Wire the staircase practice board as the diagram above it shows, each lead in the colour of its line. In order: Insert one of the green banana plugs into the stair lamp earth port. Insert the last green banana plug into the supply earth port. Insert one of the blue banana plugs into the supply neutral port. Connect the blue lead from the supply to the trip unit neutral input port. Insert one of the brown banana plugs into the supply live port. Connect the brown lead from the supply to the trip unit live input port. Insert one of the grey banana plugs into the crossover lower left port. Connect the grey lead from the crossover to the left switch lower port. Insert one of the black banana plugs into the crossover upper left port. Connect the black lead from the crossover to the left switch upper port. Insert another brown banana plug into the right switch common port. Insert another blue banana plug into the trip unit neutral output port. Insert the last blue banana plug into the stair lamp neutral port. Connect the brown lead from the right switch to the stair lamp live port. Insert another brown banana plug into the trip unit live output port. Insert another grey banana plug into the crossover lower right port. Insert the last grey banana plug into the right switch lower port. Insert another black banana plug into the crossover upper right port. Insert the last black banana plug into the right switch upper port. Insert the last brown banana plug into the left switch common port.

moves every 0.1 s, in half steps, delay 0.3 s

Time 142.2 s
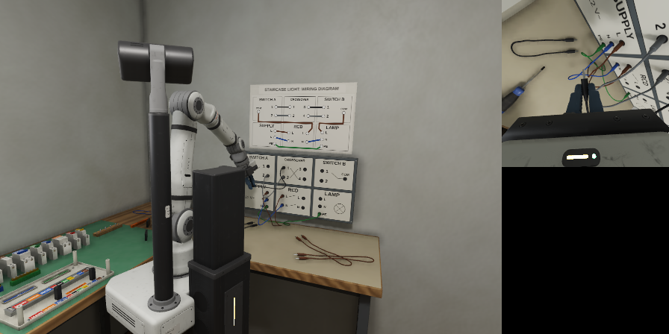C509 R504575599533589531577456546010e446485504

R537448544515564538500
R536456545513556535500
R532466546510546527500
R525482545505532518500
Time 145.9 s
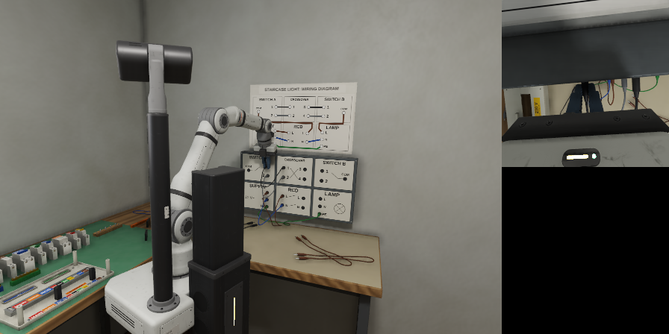C509 R521557629512594532593501463010e466497532

R498498495
hold
hold
hold
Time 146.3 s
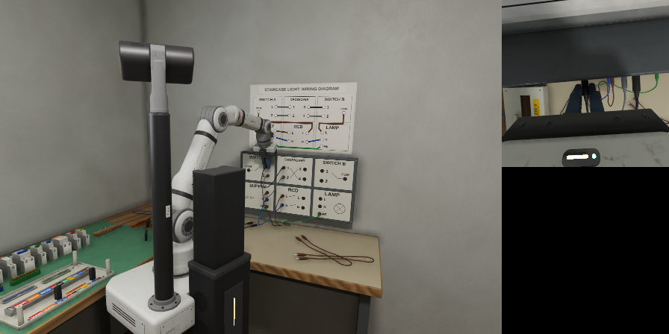C509 R521558629513593534593500463017e464496530

hold
hold
R499492497500502500509
R496482489
R490468473502504501500
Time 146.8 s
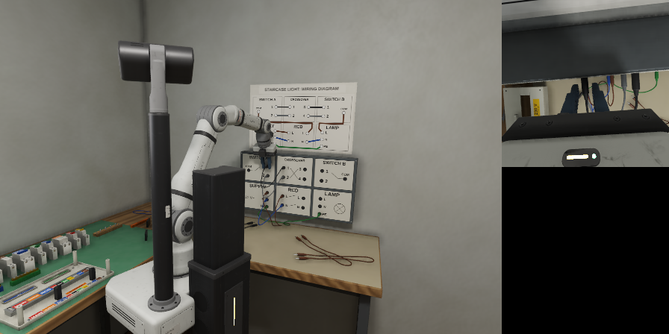C509 R521557628514593535593500463022e464495529

R490460456501506503500
R499464436
R512480422501500503500
R533508414503492503500
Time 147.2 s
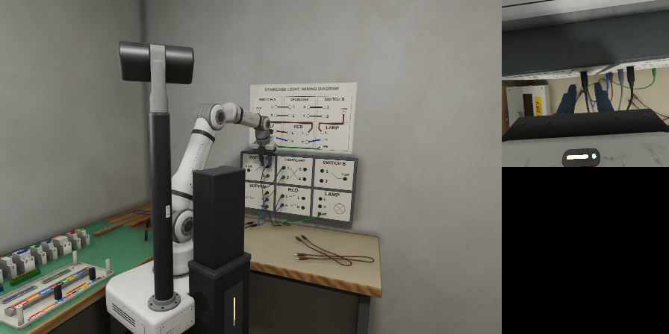C509 R520552624514593535592501461031e462494526

R552534412504482502500
R565550413504474502500
R568554415504472500500
R567560421504472500500
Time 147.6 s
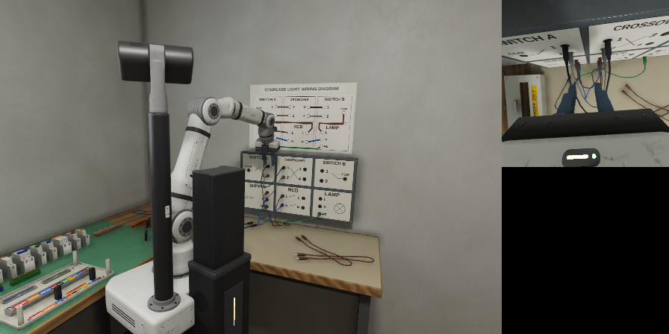C509 R524551607511592537593503464031e459489515

R562570432503472499500
R560584451502472496500
R557596467502472496500
R553606481499472497500
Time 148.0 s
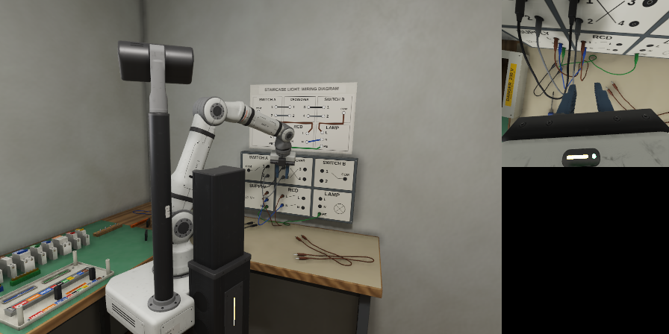C509 R539563589503591542599504485031e465489509

R551612490499472497500
R549614494499472497500
R549614494499472497500
R546610495500474496500
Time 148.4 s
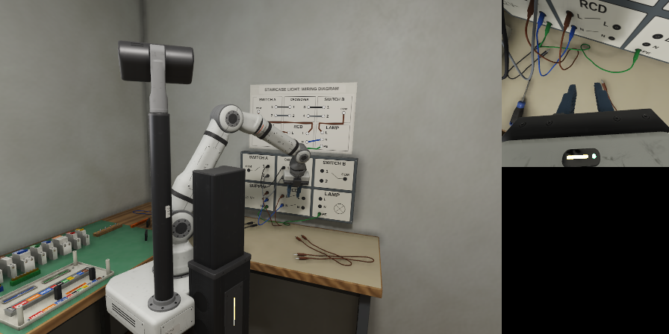C509 R552585583495590542600502506031e479495513

R539604496502478496500
R528588497501484498500
R517570497500490500500
R507544499
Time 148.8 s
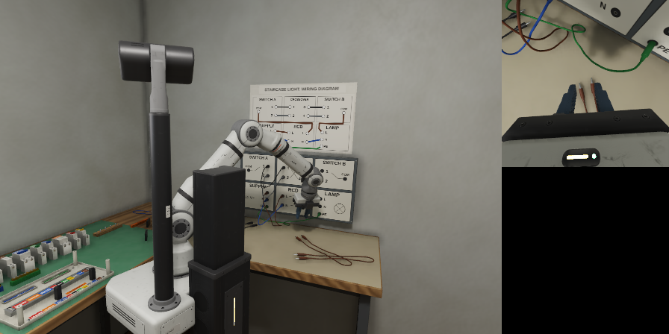C509 R562610582488591541596500526031e496508519

R503524499
R500508500
hold
hold
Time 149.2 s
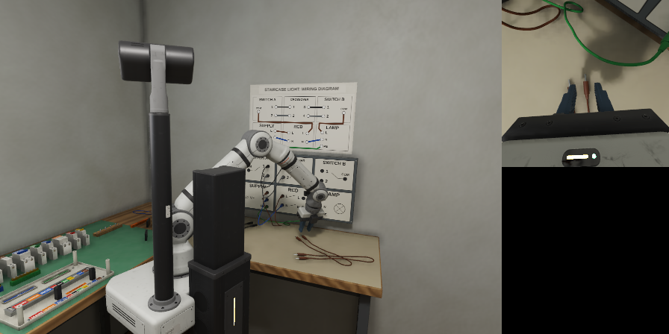C509 R566624581486590540595500533031e506517522

hold
R500506500
R500512500
R500518500502498501500
R500524500
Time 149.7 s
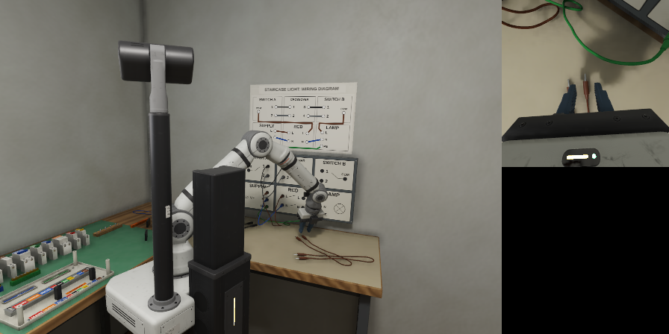C509 R566624581486591540595500532031e506517522

R501526498
R500522500
R500516500
R500512500
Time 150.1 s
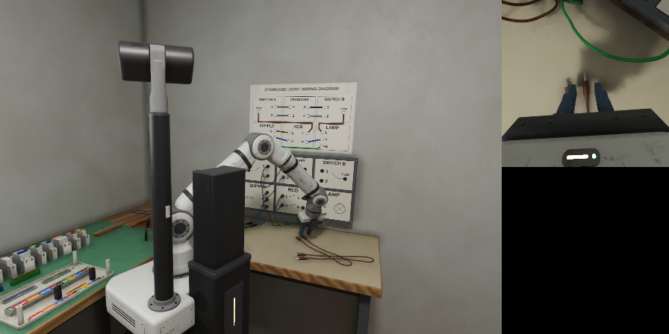C509 R566629581485590541594500533031e508520523

hold
hold
R500500500500500500469
hold
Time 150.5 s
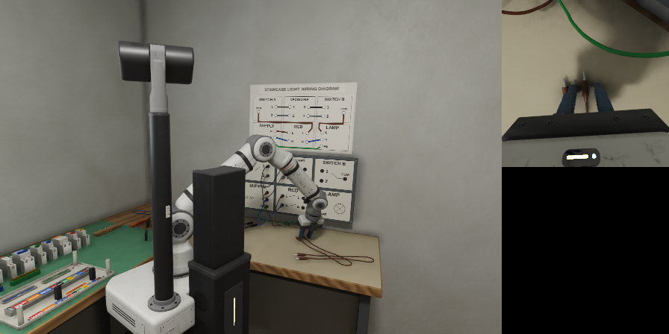C509 R566632581485590541594500533031e509522524

hold
hold
hold
hold
hold
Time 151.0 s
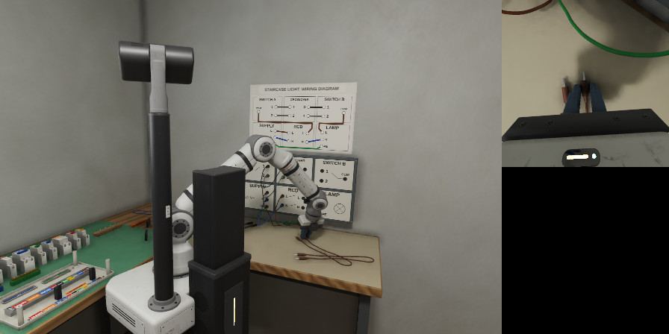C509 R566632581486590541594500533012e509522524

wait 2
R500496500
R500490500
R501478498
R502468496500502500500
R504452491500504500500
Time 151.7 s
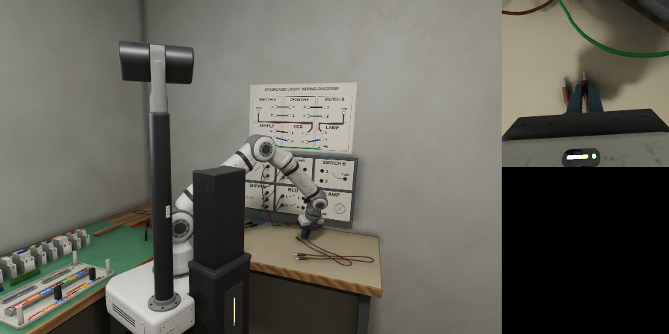C509 R566632581485590541594500533010e509521524

R508436484500504500500
R511418476500506500500
R515406472498508499500
R518396466498510499500
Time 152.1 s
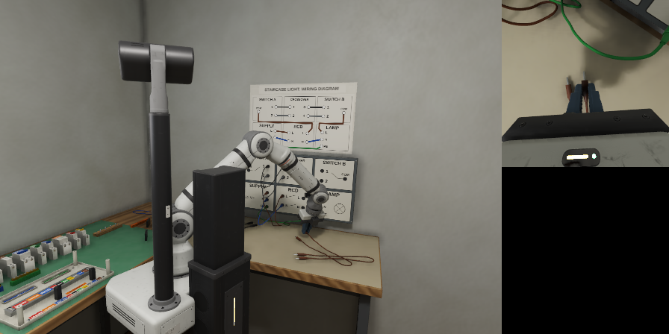C509 R566625580486590541595500532010e507518522

R520392461500512500500
R522388457500512500500
R524386458500512500500
R524386458500512500500
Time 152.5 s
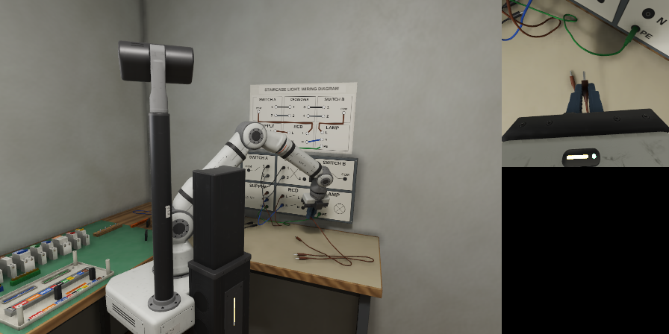C509 R570602573490590541597500525010e500509516

R524388458498512499500
R521388459500512500500
R519386463501512498500
R515384467503514495500
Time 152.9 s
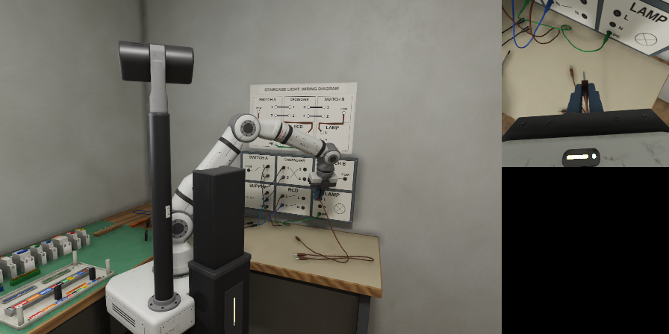C509 R575577563494590542599500516010e494502508

R511384476506514492500
R504384486508514488500
R498382495510514483500
R492378503515514478500
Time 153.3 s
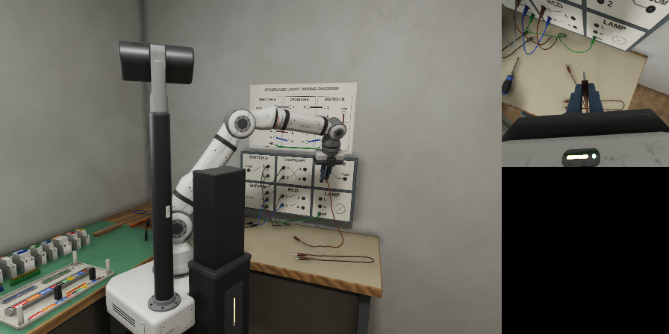C509 R579551555501590544600497506010e490499504

R485378508518516475500
R483378512519516473500
R481376518519514473500
R481374518520514472500
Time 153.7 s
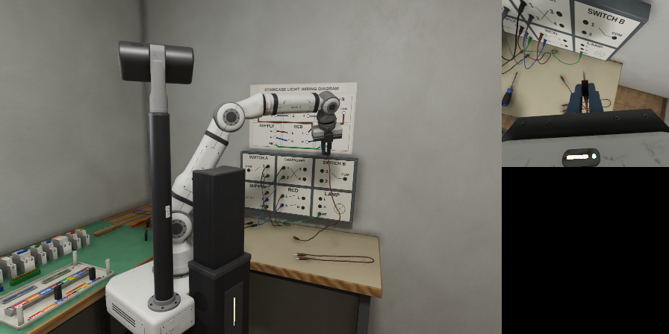C509 R578525555518584551598483494010e481494500

R481374518522514473500
R479374517523514473500
R482376516523514473500
R491384515523514473500
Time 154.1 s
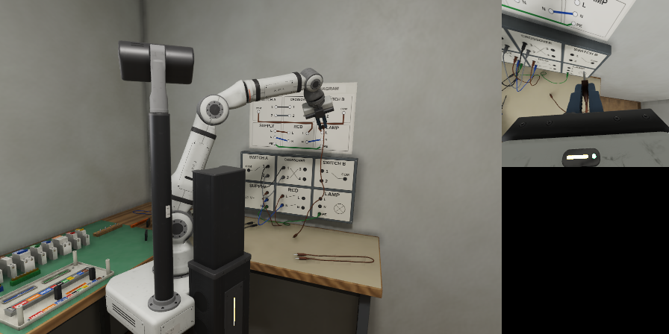C509 R574498558540570559592466479010e468488497

R502398514523514475500
R521418512524516476500
R539440511525518479500
R553470509521516483500
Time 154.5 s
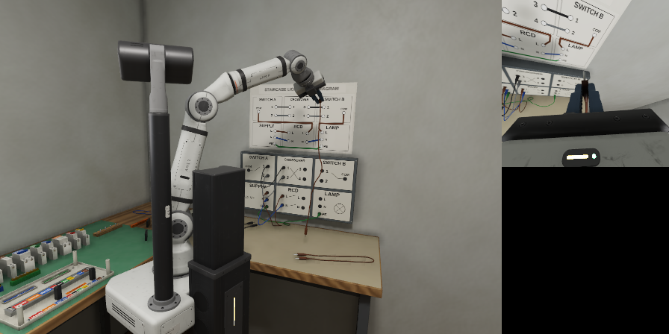C509 R571471561558549565580454463010e459486496

R564502505518514489500
R571538500512512497500
R568564496505510504500
R561586493497506512500
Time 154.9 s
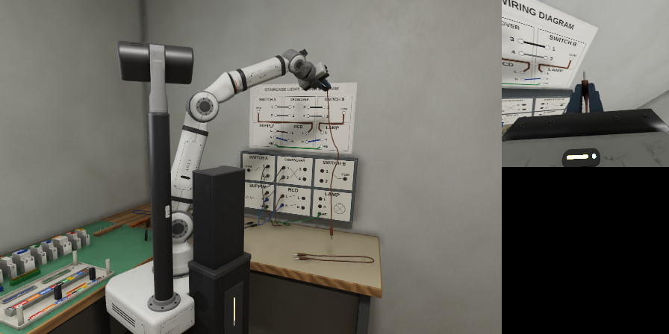C509 R580461564571530563568451446010e460486496

R550602492490502517500
R536616488485498524500
R526624488480496528500
R520626494478494527500
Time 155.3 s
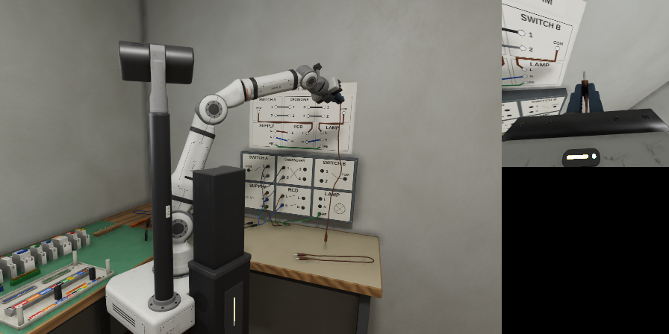C509 R594477563574532559567456441010e467488498

R519624502477494525500
R516622512476496522500
R515620520477496520500
R513616530476498518500
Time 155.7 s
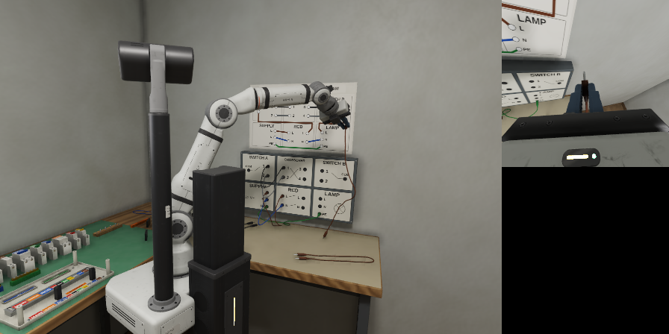C509 R600503561563554555577462449010e475491500

R514614537478498514500
R511610547479498512500
R512606550480500510500
R514596551481500509500
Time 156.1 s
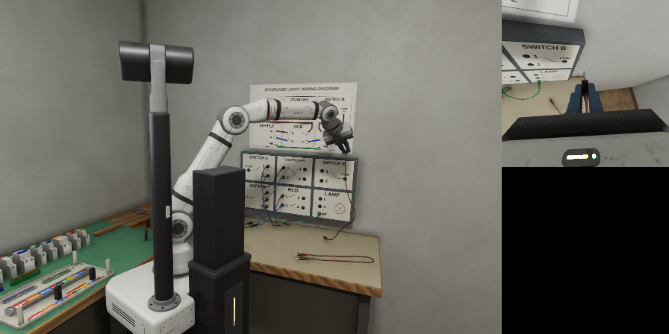C509 R604530566553572545583465458010e485496505

R514582551484500506500
R514566546489500506500
R513550539491500505500
R510534531495500502500
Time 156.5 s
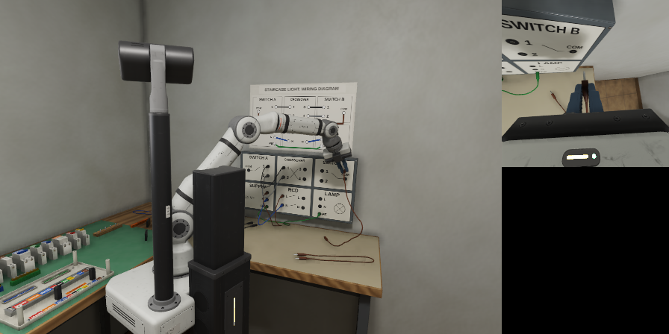C509 R607552577547581534586466463010e494504514

R508520526497500501500
R505508518
R504504511
hold
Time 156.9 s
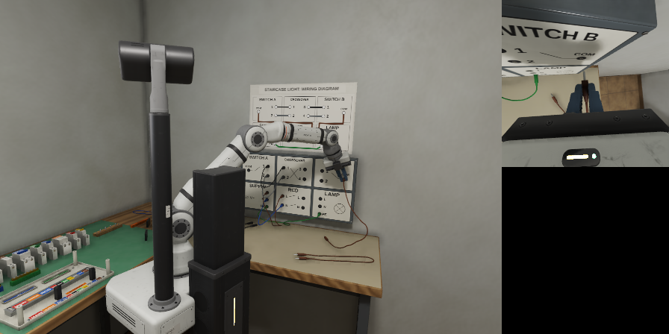C509 R609563585545584529587466465010e501512522

hold
hold
hold
hold
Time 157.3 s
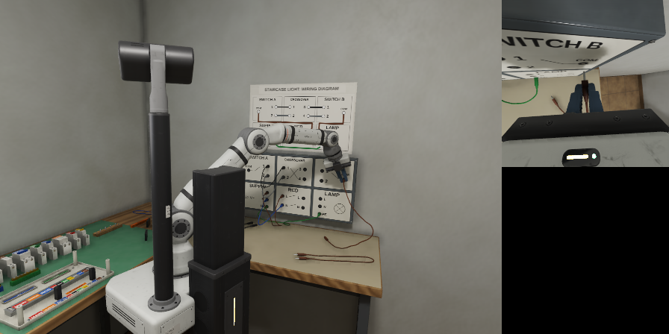C509 R610563587545585529587466465010e503515524

hold
hold
hold
R500500504
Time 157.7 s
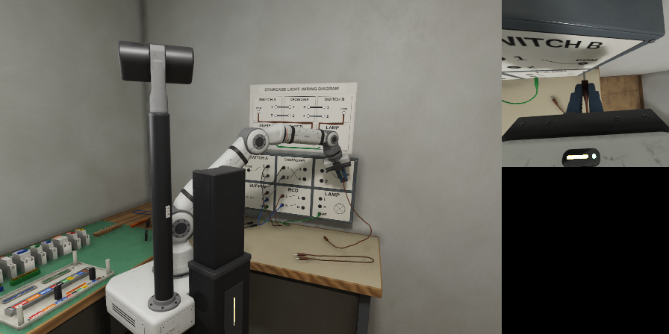C509 R610563587545585529587466465010e503515524

R503500508
R507502514498498499500
R508502517
R507502519
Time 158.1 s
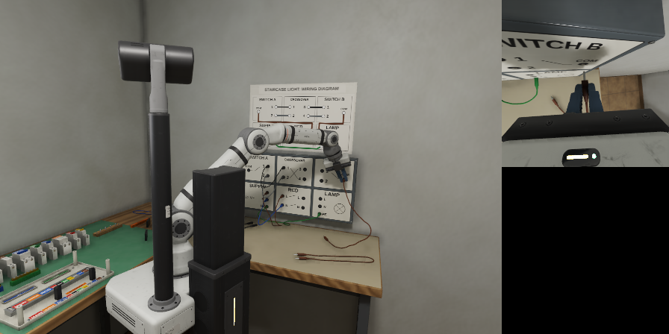C509 R610563588545585529587466465010e503515524

R507500519
R508500517
R507500519
R509500519
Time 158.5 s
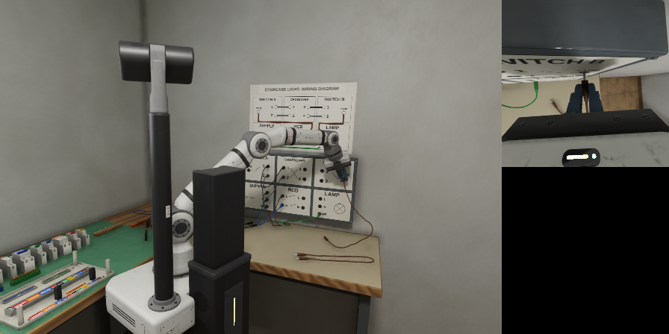C509 R611564591545585529588465466010e505519527

R510500522
R509500524
R508500521
R510500522
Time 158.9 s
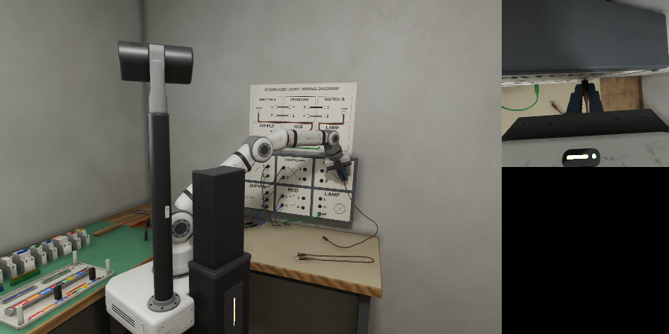C509 R612564594544585528588466467010e507523529

hold
hold
hold
hold
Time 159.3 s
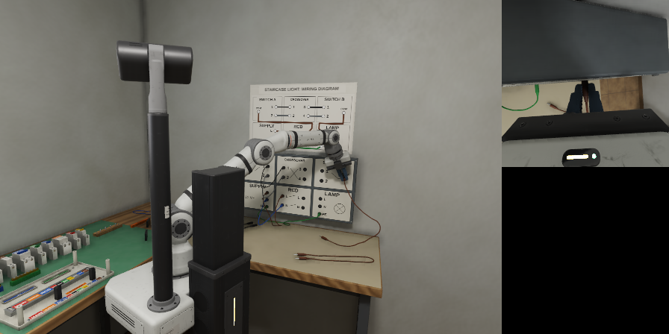C509 R612564594543586527588466466010e509526531

hold
hold
hold
R504500511
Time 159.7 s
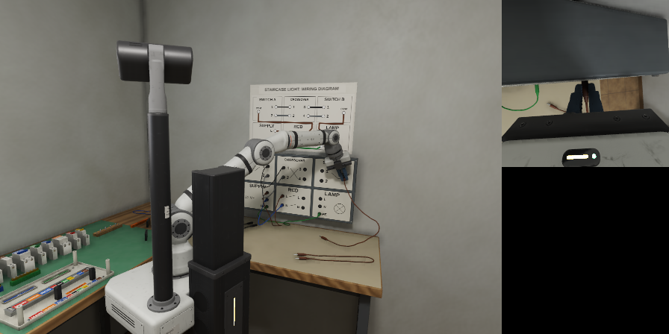C509 R613564594543586527588466466010e509526531

R502500501506498496513
R500500500
hold
R498500499500500500500
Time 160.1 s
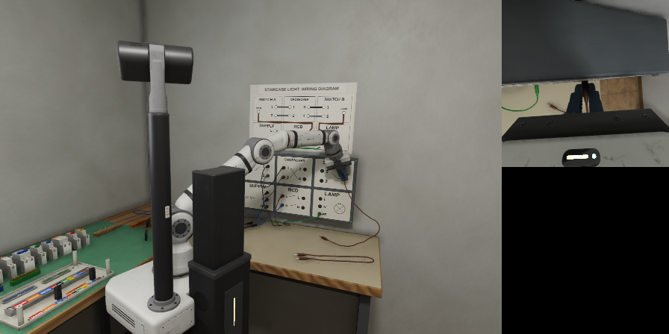C509 R613564594544585528588466466010e508525530

R498500499
R500500500
hold
hold
